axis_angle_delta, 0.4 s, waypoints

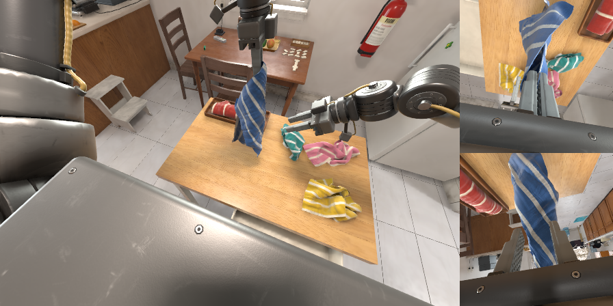R 525 -33 1137, 0 74 -67, -100 0 0, 35. L 530 109 1286, 0 -20 -98, 100 1 0, 2. Base. Camera 115 26 1520, 50 20 -84, 37 -93 0

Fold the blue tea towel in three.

right position: 0.1 -2.6 -4.1
left position: 0.0 0.0 0.2; rotation: -0.47 -0.45 -0.76 0.1; gripper: 0.2
base: 0.0 0.0 0.0
